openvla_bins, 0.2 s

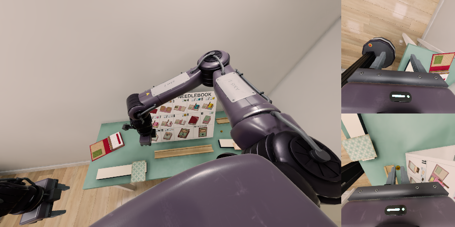R -116 155 622, 0 62 78, -3 -78 62, 12. L -422 341 447, 0 62 79, -34 -74 58, 70. Base. Head -29 52. Camera 1482, -1 -62 -79

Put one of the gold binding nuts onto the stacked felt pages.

125 129 128 128 129 127 18 125 129 129 128 129 127 162 139 162 143 128 128
